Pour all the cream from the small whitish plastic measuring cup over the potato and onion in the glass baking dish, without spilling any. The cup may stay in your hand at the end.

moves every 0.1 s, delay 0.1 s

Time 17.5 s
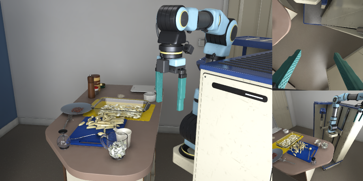C517 R522569442500600501559501420080e577520510

hold
R498501502500501499500
R495503504500503498500
R490508508500507496500
R484512512500511493500
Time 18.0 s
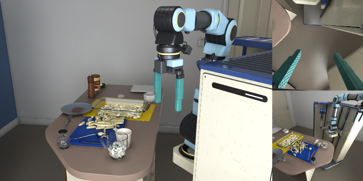C517 R520570443502600501557499418080e577520510

R479515516499513491500
R477517519498515490500
R477518522498516490500
R477518523498516490500
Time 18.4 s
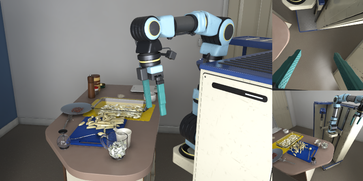C517 R513576449514599498541492409080e572519507

R478517523498516490500
R479516524498516490500
R481516525498517491500
R482516526497517492500
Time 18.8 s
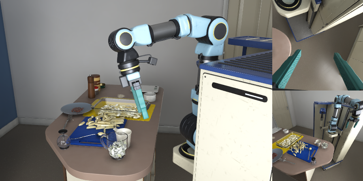C517 R502585460529595489513484402080e566518505

R483515526496517492500
R484514527496516492500
R484514528496516491500
R485514528496517492500
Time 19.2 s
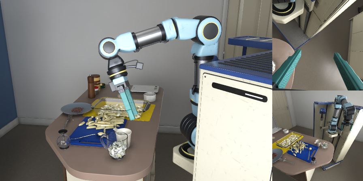C517 R495591471536590475486479403080e560518504

R486513529496517492500
R488512529496517493500
R489512530496517493500
R490511530496517493500
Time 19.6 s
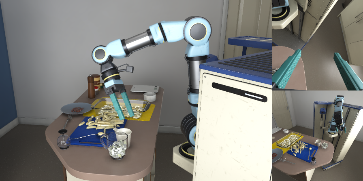C517 R489596482538584461462476411080e552519504

R491510530495517493500
R492510531495517494500
R493510532495517494500
R494509531495517494500
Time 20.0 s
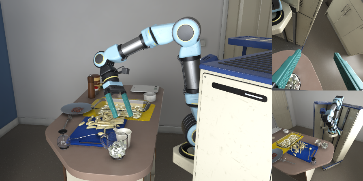C517 R485602496534576444436475428080e544519507

R495509531495517494500
R496508532495517494500
R497508533495517495500
R498507532495518495500
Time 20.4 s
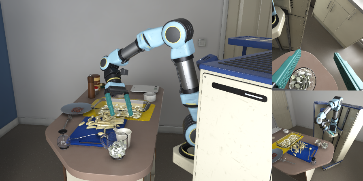C517 R483605510524568431417477449080e536521511

R500507531494518495500
R501507532494517495500
R501508532495517496500
R502509532495517496500
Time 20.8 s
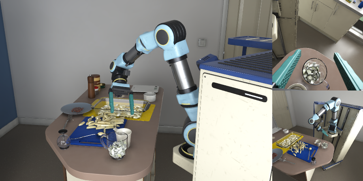C517 R482609524509560421405480475080e530524517

R505510532494517496500
R505511532494518496500
R506512531495518496500
R508515531495518496500
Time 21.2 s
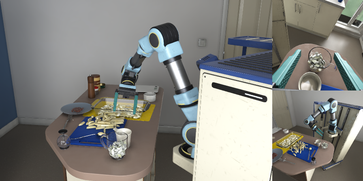C517 R484613538490553416401485502080e525527525

R509519531494518496500
R510522531494518496500
R511527530495518496500
R513533529495518497500
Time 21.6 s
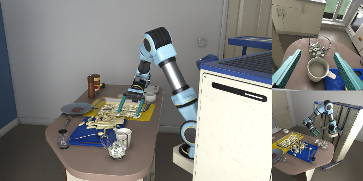C517 R488622551470547417405492529080e520532536

R512536526495516497500
R511536522496514497500e486525531
R508529515497510498500
R506519509499506499500
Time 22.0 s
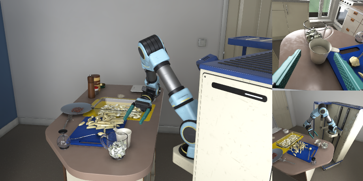C517 R492636561455543422413498549080e514542550

R503509505500503499500
R501503501
R501500500500500500500
hold
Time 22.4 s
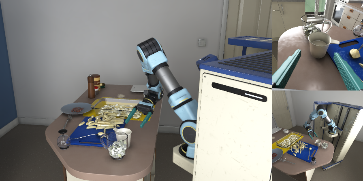C517 R493641563451542424416500554080e513546554

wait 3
R500499499
hold
hold
R500500499
R498502497
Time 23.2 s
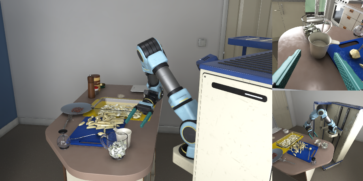C517 R493641563451542424416500554080e513546554

R495506493
R490512487
R486516482
R483518479
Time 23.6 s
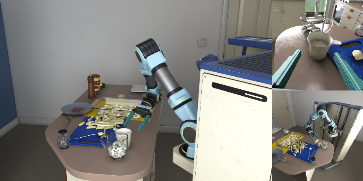C517 R490645559451542424416500554080e511547554

R483518477
R484517477
R485515478
R487512480
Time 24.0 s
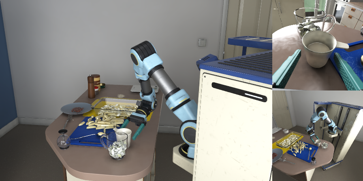C517 R483653550451542424416500554080e506549552

R490508484e490503493
R494505490
R496503494
hold
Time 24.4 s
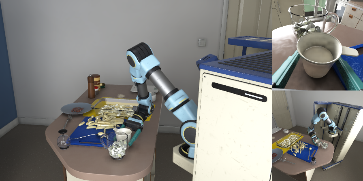C517 R479656544451542424416500554080e502551550

hold
R501499500500500500497
hold
hold
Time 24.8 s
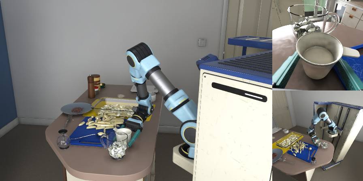C517 R479656543451542424416500554077e501551549

R500499500500500500497
hold
R500500499500500500497
hold
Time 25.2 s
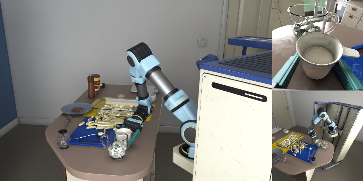C517 R479656543451542424416500554071e501551549

R501499500500500500497
R501499500
hold
hold
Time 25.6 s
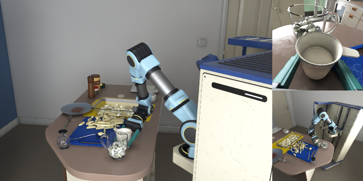C517 R479656543451542424416500554070e501551549

R500499500
hold
hold
hold
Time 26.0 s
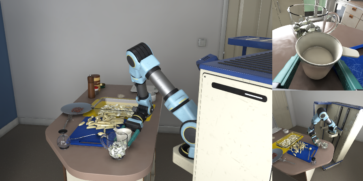C517 R479656543451542424416500554070e501551549

R501495500
R501489501
R501480503
R501472506
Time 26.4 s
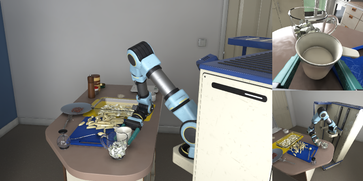C517 R479654543451542424416500554070e502549548

R502463513500502500500
R502458520500504500500
R502460531500509501500
R501468540500515501500
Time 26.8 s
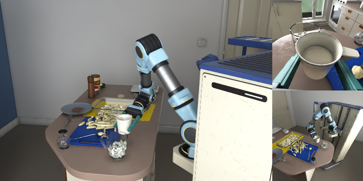C517 R479638550448543426418500558070e511540543

R501477544499518500500e513494503
R501485544499519500500e508498505
R501490544500519501500e507500508
R501493546500520501500e506501509
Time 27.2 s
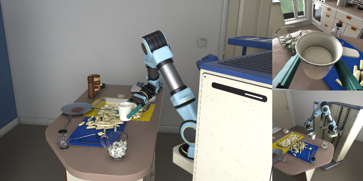C517 R479630567433542440433501575070e517537544

R501496547500520500500
R502498548500520500500
R502499549500519500500
R502500551500519500500
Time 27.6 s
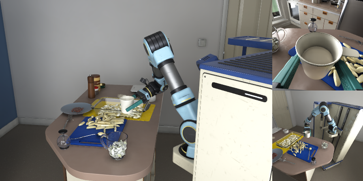C517 R480628590417542465461500592070e520538549

R503501555501520500500
R504502557501520500500
R505503559501519501500e496514517
R504505559502517501500e494516519
